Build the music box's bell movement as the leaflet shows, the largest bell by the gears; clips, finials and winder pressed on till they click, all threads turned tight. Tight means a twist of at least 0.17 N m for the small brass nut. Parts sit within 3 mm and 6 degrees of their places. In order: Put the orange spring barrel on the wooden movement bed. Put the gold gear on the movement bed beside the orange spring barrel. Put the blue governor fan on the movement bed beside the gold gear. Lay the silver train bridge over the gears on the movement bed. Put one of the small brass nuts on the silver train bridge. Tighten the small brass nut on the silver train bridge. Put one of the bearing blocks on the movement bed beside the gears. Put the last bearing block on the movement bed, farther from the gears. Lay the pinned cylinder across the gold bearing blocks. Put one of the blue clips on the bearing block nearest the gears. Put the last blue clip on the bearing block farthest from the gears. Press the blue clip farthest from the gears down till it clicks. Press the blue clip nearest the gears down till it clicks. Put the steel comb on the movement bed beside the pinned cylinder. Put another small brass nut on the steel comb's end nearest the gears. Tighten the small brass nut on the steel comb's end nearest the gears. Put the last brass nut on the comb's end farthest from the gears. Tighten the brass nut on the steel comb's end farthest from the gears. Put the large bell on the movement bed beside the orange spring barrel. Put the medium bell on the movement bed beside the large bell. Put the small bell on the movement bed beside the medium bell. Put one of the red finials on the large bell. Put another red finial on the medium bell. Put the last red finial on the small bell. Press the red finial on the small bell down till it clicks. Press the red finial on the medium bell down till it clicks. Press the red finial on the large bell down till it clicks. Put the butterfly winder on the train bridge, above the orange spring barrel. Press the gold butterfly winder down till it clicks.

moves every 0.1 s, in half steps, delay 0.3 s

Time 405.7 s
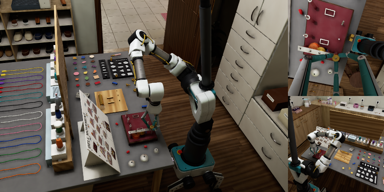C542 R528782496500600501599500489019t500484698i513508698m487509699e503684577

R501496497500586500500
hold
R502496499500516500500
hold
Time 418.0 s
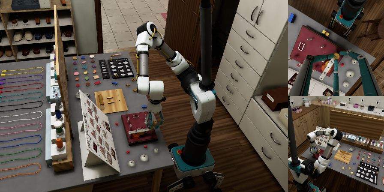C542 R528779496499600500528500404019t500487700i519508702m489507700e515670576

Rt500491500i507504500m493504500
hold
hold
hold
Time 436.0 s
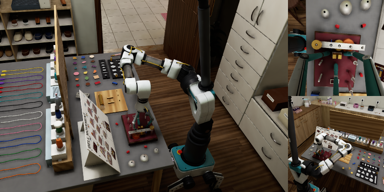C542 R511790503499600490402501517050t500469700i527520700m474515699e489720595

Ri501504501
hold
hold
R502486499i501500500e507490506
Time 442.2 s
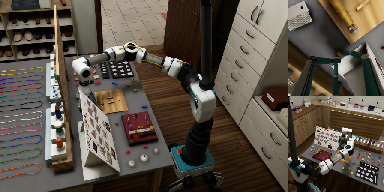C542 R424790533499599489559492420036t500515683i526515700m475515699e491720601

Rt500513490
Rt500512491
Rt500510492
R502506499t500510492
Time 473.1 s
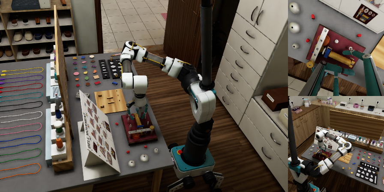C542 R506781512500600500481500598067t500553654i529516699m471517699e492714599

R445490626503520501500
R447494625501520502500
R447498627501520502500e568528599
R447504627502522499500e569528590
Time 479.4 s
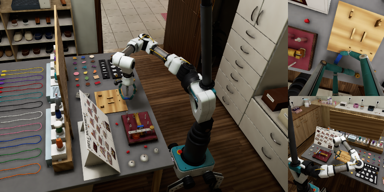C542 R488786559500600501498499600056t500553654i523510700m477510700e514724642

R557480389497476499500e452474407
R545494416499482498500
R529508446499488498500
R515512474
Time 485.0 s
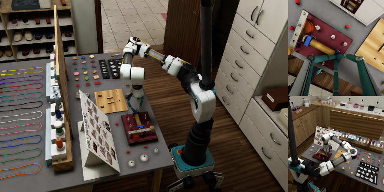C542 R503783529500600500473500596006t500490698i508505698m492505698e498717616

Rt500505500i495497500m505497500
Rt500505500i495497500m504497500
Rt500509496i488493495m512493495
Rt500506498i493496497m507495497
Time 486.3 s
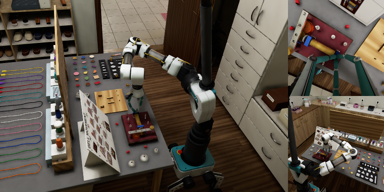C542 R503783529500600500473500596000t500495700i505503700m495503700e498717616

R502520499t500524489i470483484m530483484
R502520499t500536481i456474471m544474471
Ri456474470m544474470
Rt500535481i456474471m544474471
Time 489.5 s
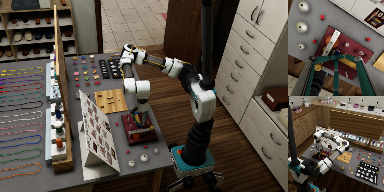C542 R511784501500600500474500597000t500497698i504503698m496503698e490714587

R501486497t500488503i509504502m491504502
R496474502500502500500t500483503i513506502m487506502
R474458522500512500500t500478503i518509502m482509502
R449452548500522500500t500479501i519510501m481511501
R421460570500532500500t500482500i517509500m484510500
R406476581500538500500t500483500i516509500m484509500
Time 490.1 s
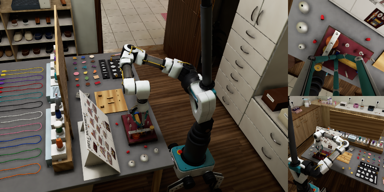C542 R511783501500600500474500597006t500490699i508505698m492505698e490714587

R400484586500540500500t500483500i515509500m485509500e524506592
R399488589501542502500t500483500i515509500m484509500
R397488590501542502500t500483500i515509500m485509500
R396490588503542501500t500483500i516509500m484509500
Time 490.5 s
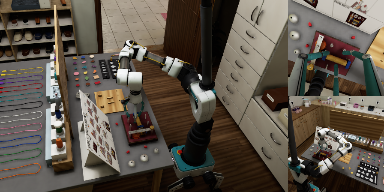C542 R499776511500600500490501600058t500464700i531517700m470518700e493713599

R396494588503540501500
R398498587503540501500
R398500587501542502500
R398504587501542502500
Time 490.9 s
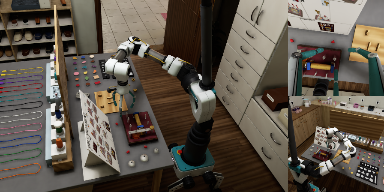C542 R480775527500600499516501599103t500441700i550529700m450529700e497714613

R396510588501542502500e513514529
R398516587501540502500e509510522
R398522587501540502500
R400526586501540502500
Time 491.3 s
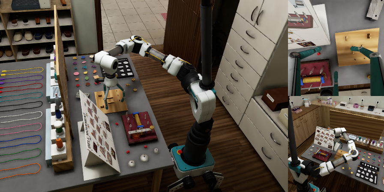C542 R464775540501600500537500593116t500436700i556532700m444532700e500717621

R400530586501540502500
R402532585501540502500
R402534585501540502500
R401532584501540502500
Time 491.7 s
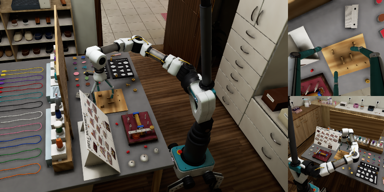C542 R444779557501600499561500580116t500436700i556532700m444532700e501719624

R405532582503540503500
R411530577503538503500
R427524564502530504500
R448516546501522502500
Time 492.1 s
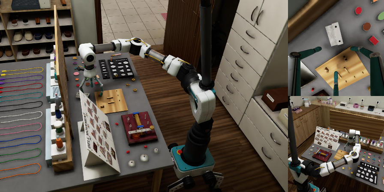C542 R426785572501600499578500563116t500436700i556532700m444532700e499723622

R472506525
hold
hold
hold
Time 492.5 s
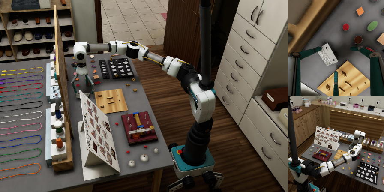C542 R412790584501600499589499546116t500436700i556532700m444532700e496725616

R504498498501500502500
hold
hold
hold
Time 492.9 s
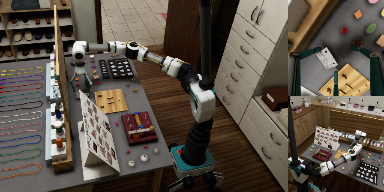C542 R410790586501600500590500544116t500436700i556532700m444532700e495725615

hold
hold
R504494498
hold
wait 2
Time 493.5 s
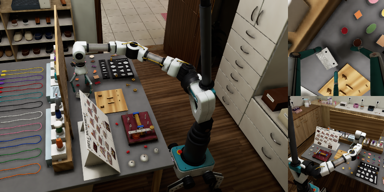C542 R410790586500600500590500544116t500436700i556532700m444532700e495725615

hold
R503514497
R501532497
R501542497
R502536499
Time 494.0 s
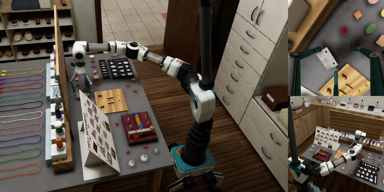C542 R410790586500600500590500544116t500436700i556532700m444532700e495725615

R504520498
hold
R504500498
hold
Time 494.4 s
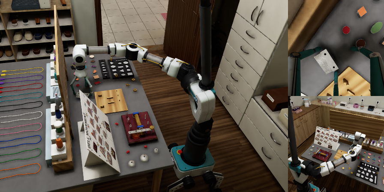C542 R410796586500600500590500544116t500436700i556532700m444532700e495728615

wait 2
Rt500524500m521488500
Rt500521501m519489501
Rt500520501m520488500
Rt500522499m518484499
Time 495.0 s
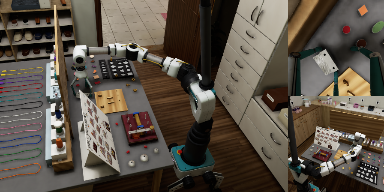C542 R410798586500600500590500544115t500436700i556532700m444532700e495729616

Rt500524498
Rm516481499
Rt500520498m516479499
Rm516477498
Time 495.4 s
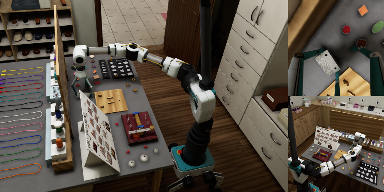C542 R410798586500600500590500544102t500449701i556532700m454534701e495729616

Rt500518498
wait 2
R512480493500504500500
R524464485500508500500
R554452468500516500500e519476529
R584450453500524500500
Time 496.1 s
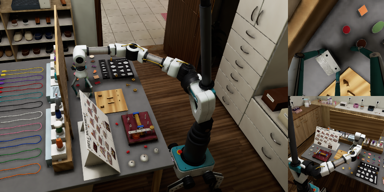C542 R410798586500600500590500544102t500450701i556532700m453535701e495729616

R607452439500530500500
R616456435500534500500
R617454433499536498500
R619454432499536498500
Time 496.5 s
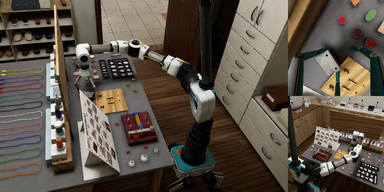C542 R417792581500600500593500537102t500451701i556532700m453535701e498725621

R619454432499536498500
R618456430499536498500
R619458432499536498500e511484511
R621462431499536498500e509482507
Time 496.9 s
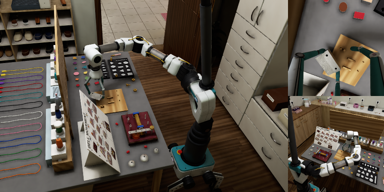C542 R439784569499600501599501514102t500451701i556532700m453535701e504722629

R621466431498536496500e504482500
R623474430498536496500e503480497
R620480429499536498500e499482492
R622486429499536498500
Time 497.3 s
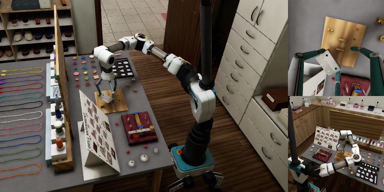C542 R459778557499600501600501493102t500451701i556532700m453535701e506719632

R623490430499538498500
R623498430499538498500
R623500430497538499500
R624500430497536499500e482472453
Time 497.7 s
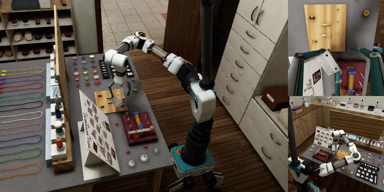C542 R480775545499600501596501471102t500451701i556532700m453536701e506714630

R623500430499536498500
R623500430499538498500
R619502432499538498500
R612502437499534498500
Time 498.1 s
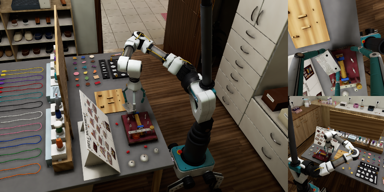C542 R501775533499600500587501451102t500451701i556532700m453536701e503710623

R586512452499526498500
R554520468497516499500
R527518486
R511508495
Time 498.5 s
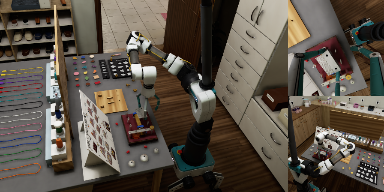C542 R521776522500600501574501433102t500451701i556532700m453536701e499703609

R504500498500500500500
hold
hold
R504496498
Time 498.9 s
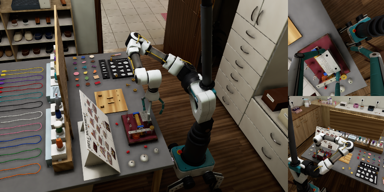C542 R526779519500600500571500430102t500451701i556532700m453536701e498702603

R503496503498502501500
R503496507
R502496510
hold
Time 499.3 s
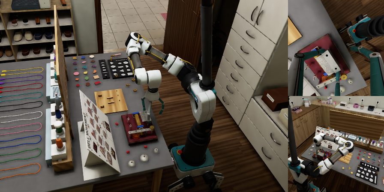C542 R526780519500600500571500430102t500451701i556532700m453536701e497702603

hold
R502496499
hold
hold
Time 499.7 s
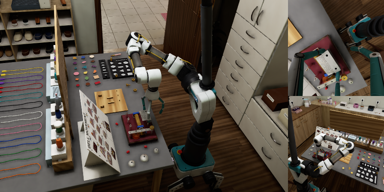C542 R526779521500600499570499429102t500451701i556532700m453536701e498703605

hold
R504496498501502502500
R504500498
R502506499e502504504
R502510499e501504506
R502510499e499506507
R504508498e498508505
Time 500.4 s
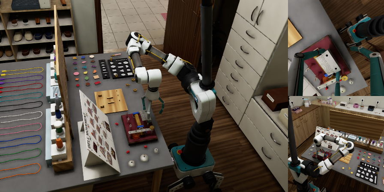C542 R526780521500600500570500429102t500451701i556532700m453536701e498702605

R504510498e498512505
R504510498e499510507
R502510499e498510505
R502510499e498510505
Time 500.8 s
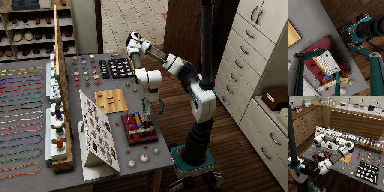C542 R526782521500600500570500428102t500451701i556532700m453536701e498703605

R502510499e498510505
R504510498e498510505
R504510498e498510505
R504510498e499508507
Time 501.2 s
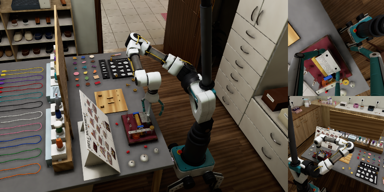C542 R526784521500600500570500428102t500451701i556532700m453536701e497704604

R504510498e499506509
R502510499
R502510499
R502510499
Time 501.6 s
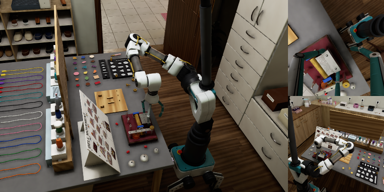C542 R526787521500600500570500428102t500451701i556532700m453536701e497705604

R502510499
hold
hold
hold
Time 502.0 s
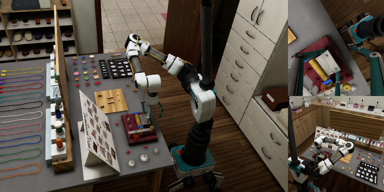C542 R526789521500600500570500428102t500451701i556532700m453536701e496706604

hold
Rt500477499m487507500
Rt500476499m484509499
Rt500476498m481512497
R504500498t500494498m491504498
